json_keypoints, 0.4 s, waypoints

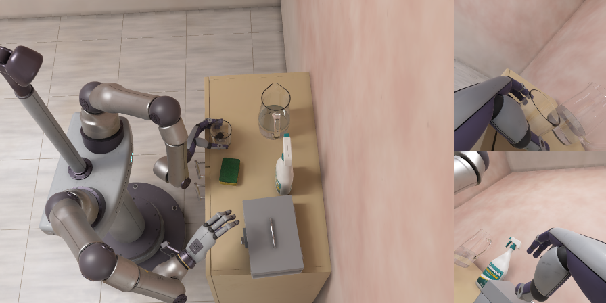R 541 -190 165, 61 65 -45, 31 33 89, 66, tips 17 10 136, 26 93 138, 5 93 138, -16 94 134. L 470 183 51, 93 30 -22, 32 -95 2, 89, tips 17 4 137, 27 -101 138, 5 -101 138, -16 -102 134. Camera 678 -690 1735, -9 43 -90, 99 13 -4
{"right": {"points": [467.8, -267.5, 219.8, 527.8, -204.0, 127.0, 554.2, -175.2, 203.5], "thumb": [16.6, 10.5, 136.5], "index": [26.3, 92.6, 137.8], "middle": [5.5, 93.1, 137.5], "ring": [-15.6, 93.5, 134.1]}, "left": {"points": [358.9, 147.1, 77.7, 487.2, 131.8, 52.1, 452.9, 235.0, 49.4], "thumb": [17.1, 4.0, 137.2], "index": [27.1, -101.2, 138.5], "middle": [5.5, -101.5, 138.1], "ring": [-16.3, -101.5, 133.5]}}

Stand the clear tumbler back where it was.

{"right": {"thumb": [16.7, 11.0, 136.5], "index": [26.4, 92.2, 137.8], "middle": [5.5, 93.0, 137.5], "ring": [-15.1, 93.4, 134.0]}, "left": {"points": [348.9, 144.7, 79.7, 478.4, 125.9, 54.2, 441.9, 235.9, 51.3], "thumb": [16.6, 4.7, 137.0], "index": [27.4, -106.8, 138.3], "middle": [5.5, -108.1, 137.9], "ring": [-16.6, -107.4, 133.4]}}
